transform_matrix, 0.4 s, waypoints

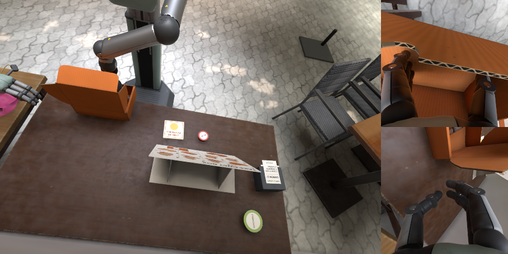R 658 -295 149, 7 74 -67, 7 67 74, 7, tips 0 -13 145, 23 12 147, 0 11 146, -23 33 147. L 494 -20 20, 18 0 -98, -19 98 -3, 126, tips 0 76 145, 23 -73 147, 0 -74 147, -23 -74 147. Base. Camera 1051 328 883, -48 9 -87, -12 98 16
right matrix: -0.995 0.071 0.068 0.658 0.098 0.669 0.737 -0.295 0.007 0.740 -0.673 0.149; gripper: 0.007; thumb: 0.000 -0.013 0.145; index: 0.023 0.012 0.147; middle: 0.000 0.011 0.146; ring: -0.023 0.033 0.147
left matrix: -0.965 -0.194 0.178 0.494 -0.196 0.981 0.005 -0.020 -0.176 -0.030 -0.984 0.020; gripper: 0.126; thumb: 0.000 0.076 0.145; index: 0.023 -0.073 0.147; middle: 0.000 -0.074 0.147; ring: -0.023 -0.074 0.147
base: 0.000 0.000 0.000

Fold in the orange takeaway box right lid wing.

right matrix: -0.995 0.069 0.069 0.654 0.098 0.673 0.733 -0.244 0.004 0.736 -0.676 0.147; gripper: 0.008; thumb: 0.000 -0.014 0.145; middle: 0.000 0.012 0.147; ring: -0.023 0.016 0.147
left matrix: -0.965 -0.190 0.183 0.493 -0.195 0.981 -0.011 -0.020 -0.177 -0.046 -0.983 0.011; gripper: 0.117; thumb: 0.000 0.065 0.149; index: 0.023 -0.065 0.150; ring: -0.023 -0.073 0.147
